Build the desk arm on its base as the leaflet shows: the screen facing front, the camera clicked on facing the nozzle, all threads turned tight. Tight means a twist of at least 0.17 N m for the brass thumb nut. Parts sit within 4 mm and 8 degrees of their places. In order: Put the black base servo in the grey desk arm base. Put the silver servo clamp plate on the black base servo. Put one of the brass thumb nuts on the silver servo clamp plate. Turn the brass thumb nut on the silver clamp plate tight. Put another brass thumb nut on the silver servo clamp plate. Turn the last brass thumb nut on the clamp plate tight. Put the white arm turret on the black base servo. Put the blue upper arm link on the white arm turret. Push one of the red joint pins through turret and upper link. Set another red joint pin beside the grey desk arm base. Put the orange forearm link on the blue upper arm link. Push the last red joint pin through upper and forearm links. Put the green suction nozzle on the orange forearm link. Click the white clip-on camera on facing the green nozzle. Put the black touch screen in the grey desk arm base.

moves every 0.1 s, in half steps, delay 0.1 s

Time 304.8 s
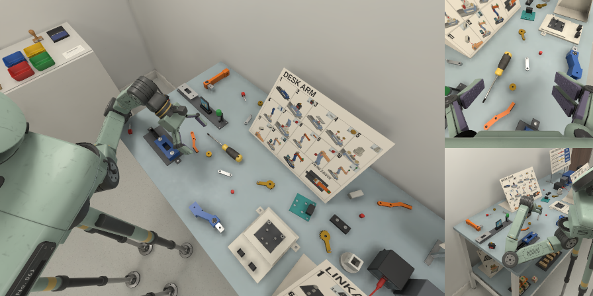C560 R470660355562573472462497408120e374677405

hold
B495498500
B483494500
B468488501
B456483501
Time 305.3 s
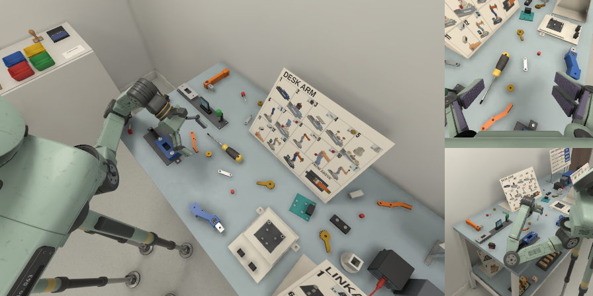C560 R470661351562573471462496408120e374677403

B453481501
B459484501
B472489501
B488496500
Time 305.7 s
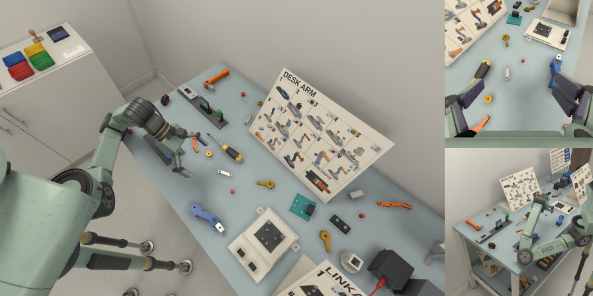C560 R472660331562573472462497407120e375677384

hold
hold
hold
hold
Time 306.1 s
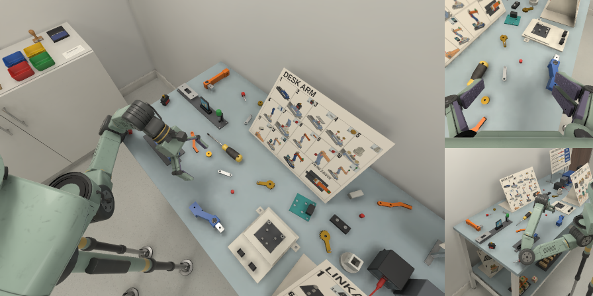C560 R472661330562573472462497407120e376677381

hold
R499500504500498500460
R489500522498490502460
R476502546499482506460
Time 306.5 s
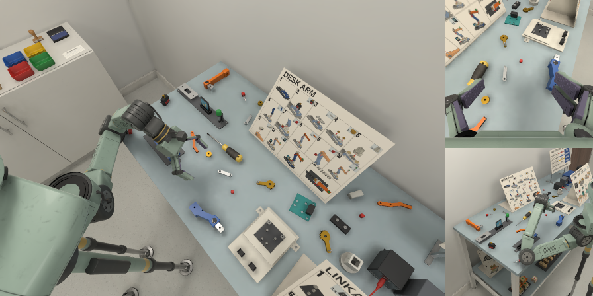C560 R472660331563573473463497407117e375677381

R462502576497470508460
R453504597497460510460
R443504613496452515460
R439504615496450515460
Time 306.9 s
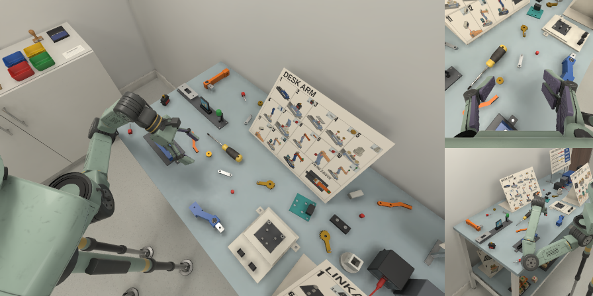C560 R463661347563576486486493401085e364676378

R440504617496450515462e436484479
R441504615498452514500e443476480
R440504617496450517500e434450477
R441504615496450517500e436442477
